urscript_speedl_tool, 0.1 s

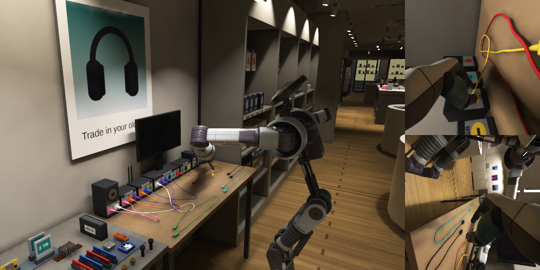R 423 697 2185, -75 66 -8, 0 -11 -99, 16, tips 21 33 153, 23 84 155, 9 54 92. L -30 777 2205, -68 57 45, -47 14 -87, 2, tips 19 -41 153, 24 -71 155, 9 -56 78. Base. Camera 835, 0 24 97, 100 -1 0

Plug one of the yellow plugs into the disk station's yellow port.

speedl(in_tool([0.000, 0.000, 0.000, 0.00, 0.00, 0.00]), a=5) # right
rq_move(220) # right
set_thumb([0.000, 0.000, 0.000]) # right
set_index([0.000, 0.000, 0.000]) # right
set_middle([0.000, 0.000, 0.000]) # right
speedl(in_tool([-0.017, 0.000, 0.014, 0.08, -0.04, -0.20]), a=5) # left
rq_move(255) # left
set_thumb([0.000, 0.000, 0.000]) # left
set_index([0.000, 0.000, 0.000]) # left
set_middle([0.000, 0.000, 0.000]) # left
set_base([0.000, 0.000, 0.00])
